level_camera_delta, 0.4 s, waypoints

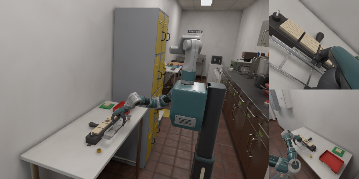R -78 583 1110, 1 100 3, -94 0 34, 50, tips 15 15 124, 24 80 125, 6 80 125, -10 42 56, -22 41 51. Base. Camera 665, 2 28 96, 100 -6 0

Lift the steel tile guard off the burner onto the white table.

R502555499500500500485t502530493i499485498m499484496r500500500l500500500 B500500500
